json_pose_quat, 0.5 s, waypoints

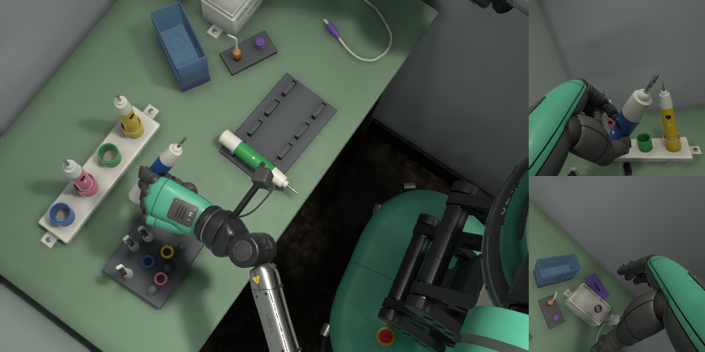R 575 -223 354, 0 0 -100, 100 0 0, 96, tips 15 -12 123, 21 106 124, 4 106 125, -13 107 122, -28 104 102. L 613 139 178, 58 -34 -74, -82 -22 -53, 13, tips 15 -27 124, 15 -64 126, 7 -45 62, -10 -43 56, -22 -42 51. Base. Camera 344 348 1309, 9 -24 -97, -91 -42 2
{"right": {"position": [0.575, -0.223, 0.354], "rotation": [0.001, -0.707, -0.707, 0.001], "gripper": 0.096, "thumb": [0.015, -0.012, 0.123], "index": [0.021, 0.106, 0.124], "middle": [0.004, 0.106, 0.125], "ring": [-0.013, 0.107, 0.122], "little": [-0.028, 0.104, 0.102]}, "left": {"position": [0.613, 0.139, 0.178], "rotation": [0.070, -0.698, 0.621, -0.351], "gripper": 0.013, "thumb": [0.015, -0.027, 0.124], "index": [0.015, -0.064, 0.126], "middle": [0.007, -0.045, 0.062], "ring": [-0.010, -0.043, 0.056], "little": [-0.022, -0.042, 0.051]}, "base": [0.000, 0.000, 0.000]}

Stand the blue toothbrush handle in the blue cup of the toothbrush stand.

{"right": {"position": [0.575, -0.224, 0.354]}, "left": {"position": [0.657, 0.206, 0.178], "rotation": [-0.026, -0.827, 0.369, -0.424], "gripper": 0.000, "thumb": [0.016, -0.041, 0.120], "index": [0.017, -0.049, 0.121], "little": [-0.021, -0.041, 0.051]}}
